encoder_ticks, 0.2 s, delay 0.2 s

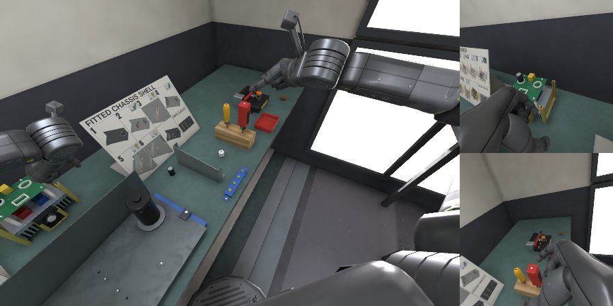R joints 108 66 -97 118 -130 61 -53, 537 -256 383, 55 54 -64, 70 -71 0, 47, tips 15 4 125, 15 89 125, 6 44 74, -10 40 66, -21 39 60. L joints 101 49 -114 100 -125 92 -25, 527 363 203, 42 3 -91, 5 -100 -1, 27, tips 15 -18 125, 15 -76 126, 7 -43 74, -10 -41 66, -22 -39 59. Torso joints 388. Base. Head -16 47. Camera 59 -29 632, 66 -18 -73, -27 -96 -1
3278,2794,941,3387,572,2740,1444,47,15,4,125,15,89,125,6,44,74,-10,40,66,-21,39,60,3198,2611,745,3181,625,3094,1759,27,15,-18,125,15,-76,126,7,-43,74,-10,-41,66,-22,-39,59,388,0,0,2048,1867,2584

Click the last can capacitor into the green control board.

3280,2793,942,3386,575,2742,1443,47,15,4,125,15,89,125,6,44,74,-10,40,65,-21,39,60,3183,2485,760,3179,645,3108,1801,27,15,-17,125,15,-76,126,7,-43,75,-10,-41,66,-21,-39,59,386,0,0,2048,1868,2584
